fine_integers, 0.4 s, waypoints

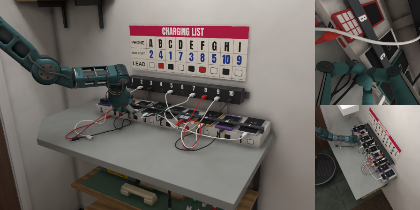R 638 98 56, 61 33 -72, 73 -59 35, 11, tips 0 -14 137, -10 -6 123, -13 8 137. Base. Camera 146 -1018 491, 46 82 -33, 87 -50 -3
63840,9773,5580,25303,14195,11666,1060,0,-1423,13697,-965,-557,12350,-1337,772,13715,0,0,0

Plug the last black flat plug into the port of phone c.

63714,9696,5565,25286,14183,11696,0,0,276,12300,-840,-542,12553,877,-236,11903,3,0,3
